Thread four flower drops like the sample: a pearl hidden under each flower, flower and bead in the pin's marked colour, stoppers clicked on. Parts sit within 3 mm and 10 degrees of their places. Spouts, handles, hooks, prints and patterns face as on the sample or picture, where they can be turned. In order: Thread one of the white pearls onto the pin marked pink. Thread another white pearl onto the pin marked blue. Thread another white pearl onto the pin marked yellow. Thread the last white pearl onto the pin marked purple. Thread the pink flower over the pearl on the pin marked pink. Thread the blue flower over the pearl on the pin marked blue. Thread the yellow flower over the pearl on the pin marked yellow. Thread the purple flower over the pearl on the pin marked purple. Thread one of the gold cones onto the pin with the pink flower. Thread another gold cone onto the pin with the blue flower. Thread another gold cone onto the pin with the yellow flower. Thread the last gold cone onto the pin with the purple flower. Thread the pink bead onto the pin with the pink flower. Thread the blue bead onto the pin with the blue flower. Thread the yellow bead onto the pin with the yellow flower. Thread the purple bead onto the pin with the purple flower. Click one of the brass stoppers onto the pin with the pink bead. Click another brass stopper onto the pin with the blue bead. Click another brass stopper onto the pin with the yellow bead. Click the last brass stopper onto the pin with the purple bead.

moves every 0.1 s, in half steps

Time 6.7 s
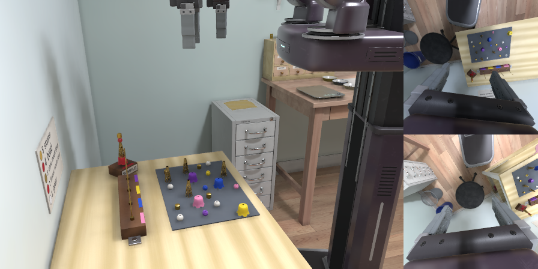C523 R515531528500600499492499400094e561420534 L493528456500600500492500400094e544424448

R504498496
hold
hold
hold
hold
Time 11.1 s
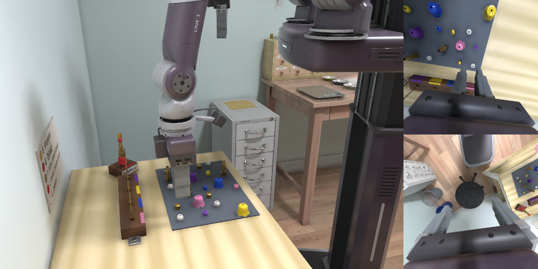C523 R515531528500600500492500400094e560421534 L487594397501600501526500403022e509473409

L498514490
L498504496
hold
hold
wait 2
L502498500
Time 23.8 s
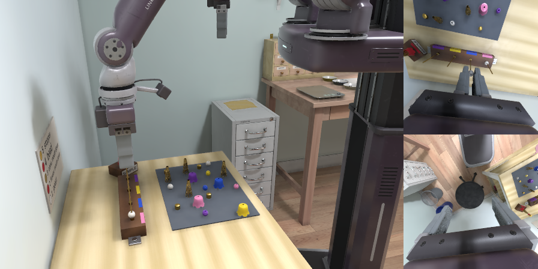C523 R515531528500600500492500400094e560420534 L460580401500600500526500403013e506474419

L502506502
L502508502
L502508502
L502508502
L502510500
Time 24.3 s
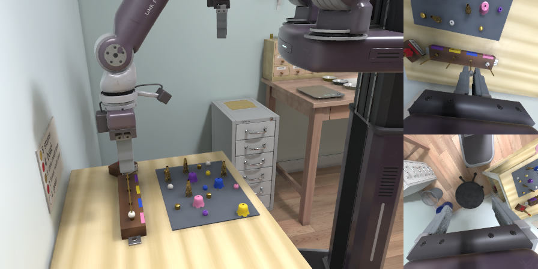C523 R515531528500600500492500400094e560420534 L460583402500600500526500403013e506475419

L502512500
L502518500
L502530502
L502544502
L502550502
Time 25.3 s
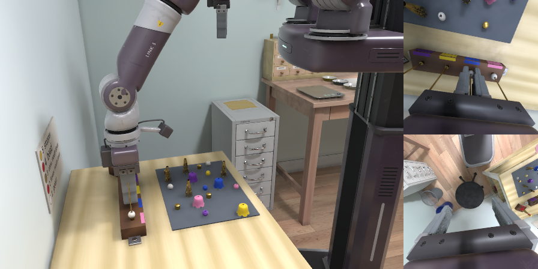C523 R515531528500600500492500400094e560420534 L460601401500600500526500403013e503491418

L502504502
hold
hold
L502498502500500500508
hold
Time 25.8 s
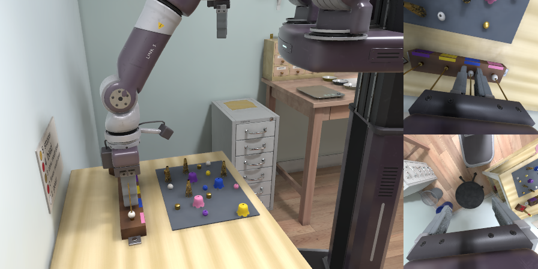C523 R515531528500600500492500400094e560420534 L460602401500600500526500403021e503492418

hold
hold
L506494502
L516488503
L530482511
L547474520
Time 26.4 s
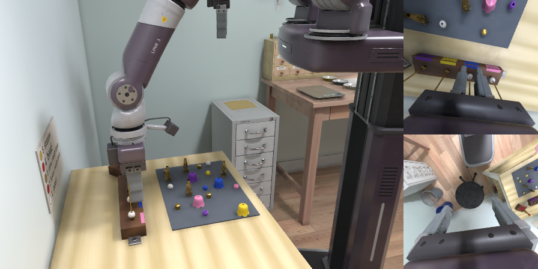C523 R515531528500600500492500400094e560420534 L463600402500600500526500403021e504488418

L553474536
L552482556
L545492570
L539498573
L532500567
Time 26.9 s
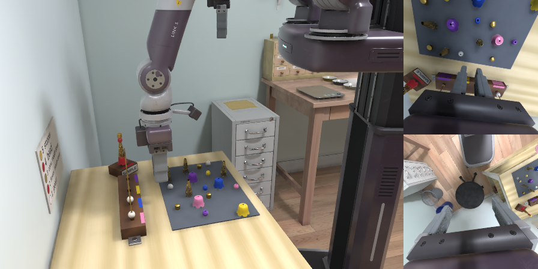C523 R515531528500600500492500400094e560420534 L475597418500600500526500403021e506478426

L528500553
L519498539
L513498524
L509498514
hold
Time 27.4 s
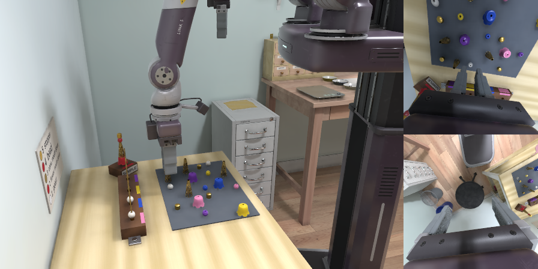C523 R515531528500600500492500400094e560420534 L478597426500600500526500403021e507476431

hold
hold
L502508500
L502518502
L500532502
L500540502
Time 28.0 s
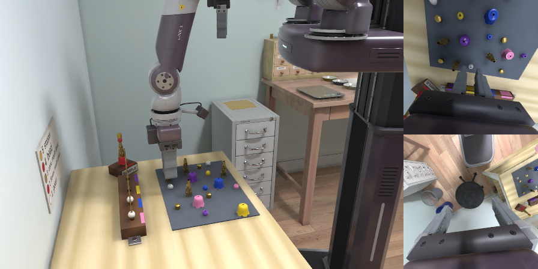C523 R515531528500600500492500400094e560420534 L478601426500600500526500403021e506479431

L502540500
L502534500
L502522500
L502512500
hold
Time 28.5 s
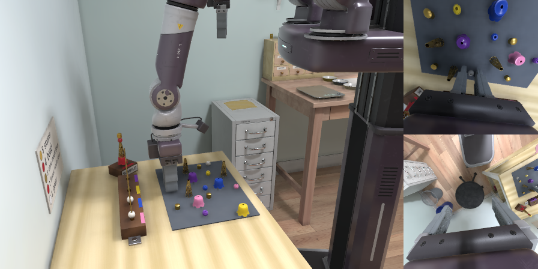C523 R515531528500600500492500400094e560420534 L478608426500600500526500403021e504487431

hold
L502498502500500500490
hold
hold
hold
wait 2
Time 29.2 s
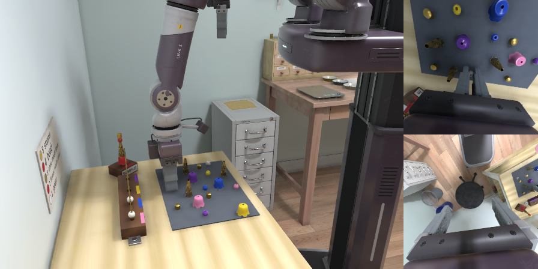C523 R515531528500600500492500400094e560420534 L478609426500600500526500403013e504487431

L500486500
L498468498
L488442494
L476422489
L459410481
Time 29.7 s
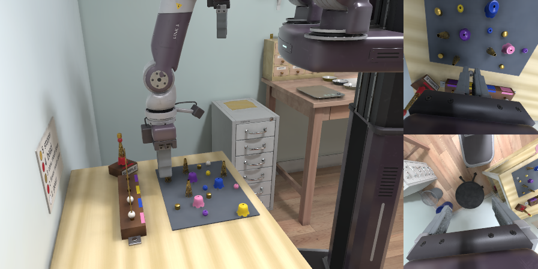C523 R515531528500600500492500400094e560420534 L475596424500600500526500403013e506478431

L449408476
L443418472
L443434472
L447460474
L453484478
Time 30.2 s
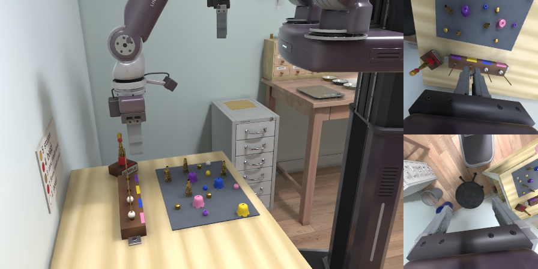C523 R515531528500600500492500400094e560420534 L462580418500600500526500403013e506470428

L465496483
L478498489
L490498496
hold
hold
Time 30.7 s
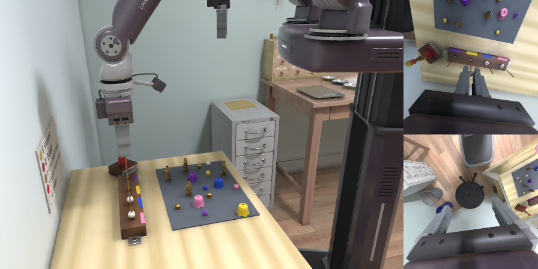C523 R515531528500600500492500400094e560420534 L456580415500600500526500403013e504474427

hold
L502502500
L502506500
L502508500
L502508500
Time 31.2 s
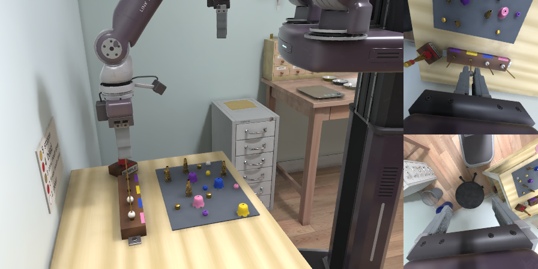C523 R515531528500600500492500400094e560420534 L456582415500600500526500403013e503475427

L504510502
L504510502
L502512502
L500518500
L502532500
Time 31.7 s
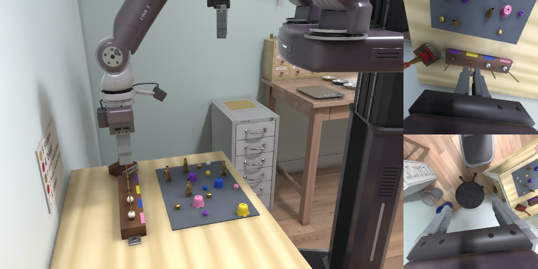C523 R515531528500600500492500400094e560420534 L456585415500600500526500403013e503477427

L502544500
L502550500
L502550502
L502544502
L500534502
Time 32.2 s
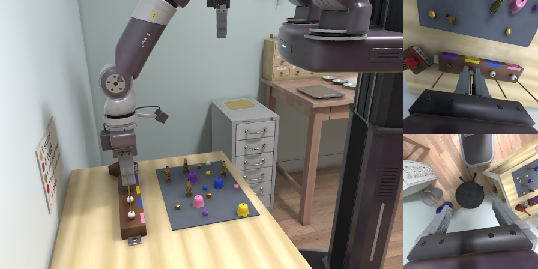C523 R515531528500600500492500400094e560420534 L456598415501600500526500403013e501488426

L500522500
L502514500
hold
hold
hold
hold
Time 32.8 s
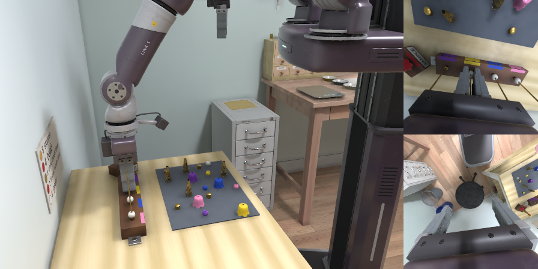C523 R515531528500600500492500400094e560420534 L456602415500600500526500403013e500492426

L502498502500500500509
hold
hold
hold
L508494502
L518488503
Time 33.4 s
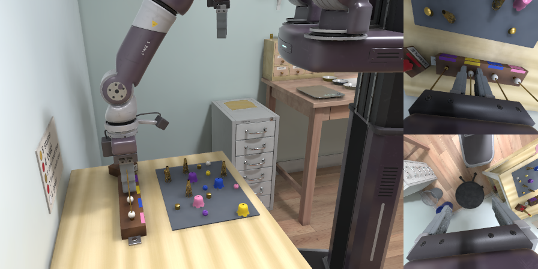C523 R515531528500600500492500400094e560420534 L456601415500600500526500403022e500491426

L534480513
L557474524
L572474541
L578484561
L579494575
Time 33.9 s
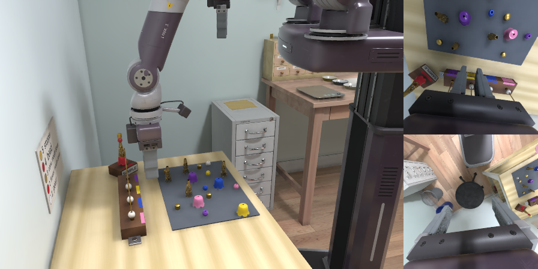C523 R515531528500600500492500400094e560420534 L470597423500600500526500403022e504479430

L581498583
L581498583
L581500583
L577500577
L571498571
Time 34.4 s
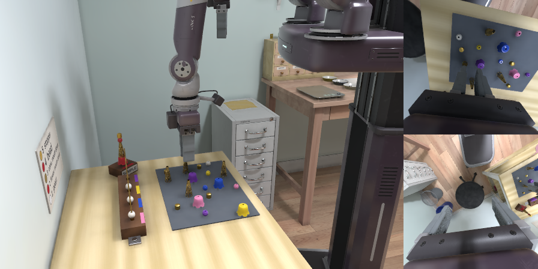C523 R515531528500600500492500400094e560420534 L490597444500600500526500403022e509472445

L560498560
L548500548500500500500e520494541
L535500537e517498531
L523498525e511500522
L514498513e504498512
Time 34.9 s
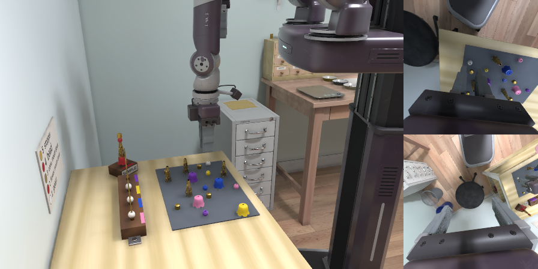C523 R515531528500600500492500400094e560421534 L501597456500600500526500403022e514471454

Le500500504
hold
hold
hold
L502508500
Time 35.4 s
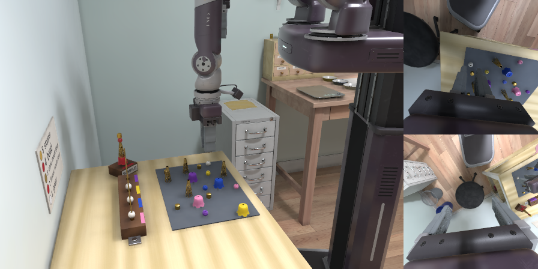C523 R515531528500600500492500400094e560421534 L501597457500600500526500403022e514471455

Re500498500 L502518500e502520500
Re496500500 L502532500e504534500
Re496500500 L502542500e504544498
Re498500498 L502542500e504544498
L502532500
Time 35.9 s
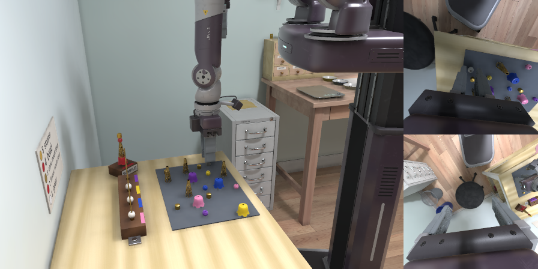C523 R515531528500600500492500400094e560420534 L501605457500600500526500403022e514480455

L502522500
L502512500
hold
L500500500
L500500500500500500489
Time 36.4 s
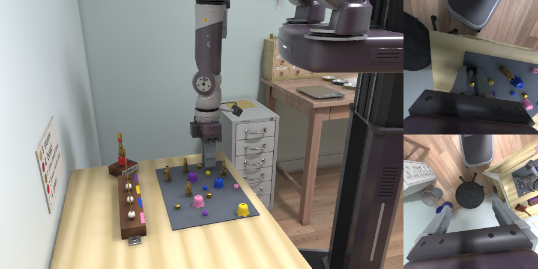C523 R515531528500600500492500400094e560420534 L501609457500600500526500403022e514483455

hold
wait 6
L502498498
hold
hold
hold
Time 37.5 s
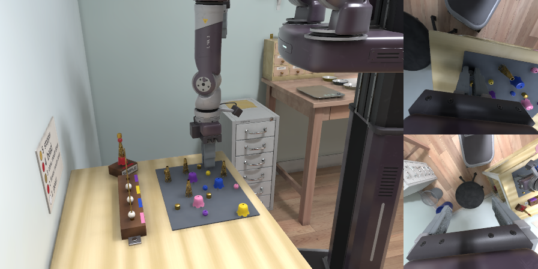C523 R515531528500600500492500400094e560420534 L501609457500600500526500403013e514483455

L502488500
L500476498
L488458492
L475448485
L453446474
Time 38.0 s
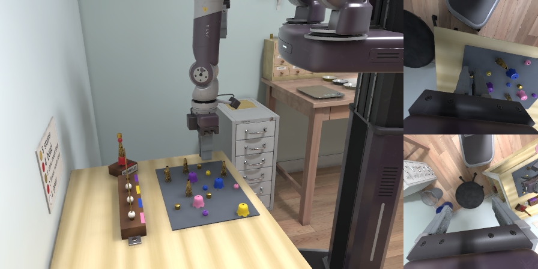C523 R515531528500600500492500400094e560420534 L499601455500600500526500403013e515476453

L433452462
L422456457
L418456455
L418456453
L420456455
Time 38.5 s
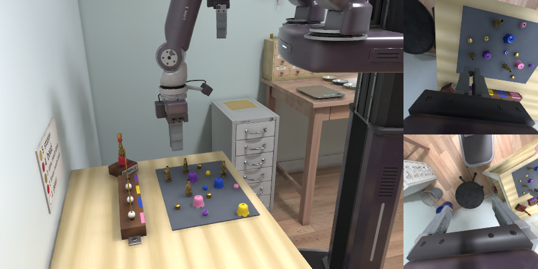C523 R515531528500600500492500400094e560420534 L479590444500600500526500403013e511471444

L420456455
L420456457
L426466459
L435476464
L447488470
